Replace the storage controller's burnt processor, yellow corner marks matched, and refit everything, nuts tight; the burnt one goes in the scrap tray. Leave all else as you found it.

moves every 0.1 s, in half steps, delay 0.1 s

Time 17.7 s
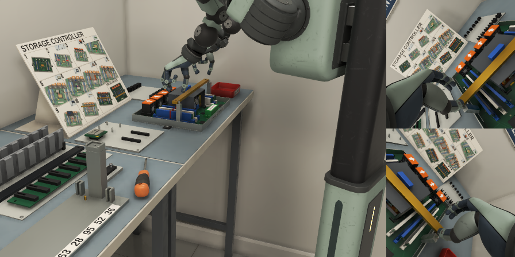C521 R515590637501600500406500533032t512517604i520562606m505562605r492534555e564483602 L493590576499600500594501466032t513483604i520439605m506438605r492466556e499490535

R501508496 L503510497
R503520497 L503520499
R503530499 L501530498e488530508
R502534501 L499534497
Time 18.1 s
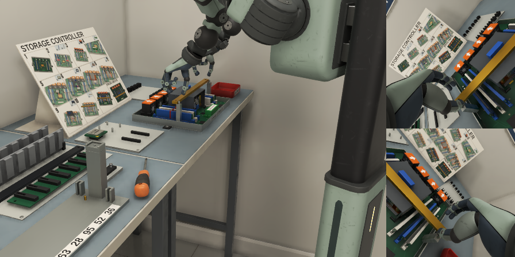C521 R516592636500600500406500533032t512517604i520562606m505562605r492534555e563485603 L493592576499600500594501466032t513483604i520439605m506438605r492466556e499492536

R500528500 L501530498501498498500
R501518498499502502500 L503520499
R503508497 L501508496
hold
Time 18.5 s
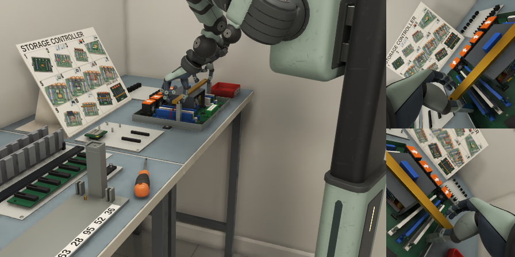C521 R515599637500600500406500534032t512517604i520562606m505562605r492534555e561490605 L493599576500600500594500466032t513483604i520439605m506438605r492466556e498497538

L503498499
hold
Rt500503500i500496500m500497500 Lt500498500i500502500m500502500
Rt500505500i500494500m500495500 L501500498t500495500i500504500m500504500
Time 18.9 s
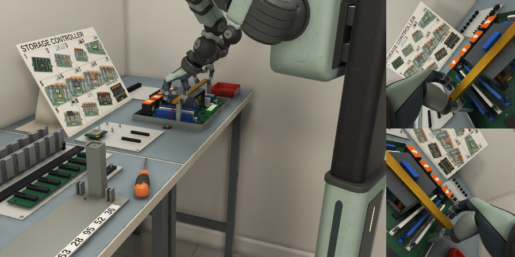C521 R516599636500600500406500534032t512517604i520562606m505562605r492534555e561490605 L493599576500600500594500466032t513483604i520439605m506438605r492466556e498497538

Rt500505500i500494500m500495500 Li500504500m500504500
Rt500504500i500493500m500495500 Lt500496500i500504500m500504500
Rt500504500i500493500m500494500 Lt500496500i500504500m500504500
Rt500504500i500493500m500495500 Lt500496500i500504500m500504500
